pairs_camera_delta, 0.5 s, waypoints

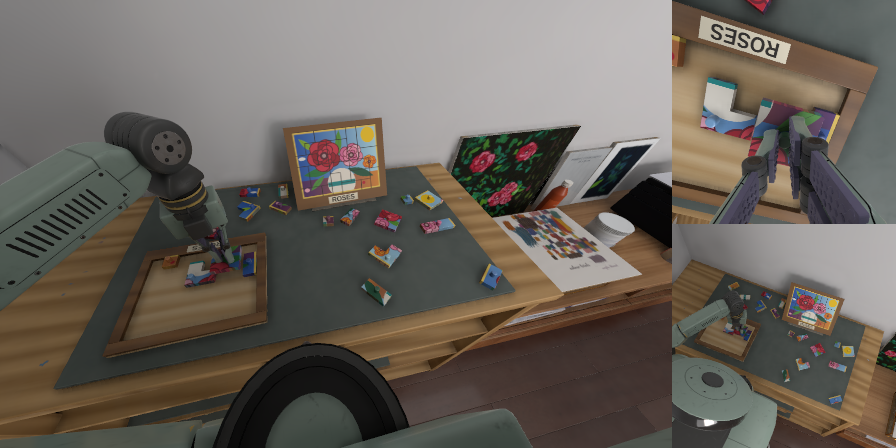R -242 61 474, 1 68 73, 88 -36 32, 9. Base. Camera 465, 0 -68 -73

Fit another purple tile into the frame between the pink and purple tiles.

position x=-3 y=+6 z=+4 rotation rx=+0.0 ry=+0.1 rz=+0.3 grip=-9 | base forward=+0 left=+0 turn_left=+0.0
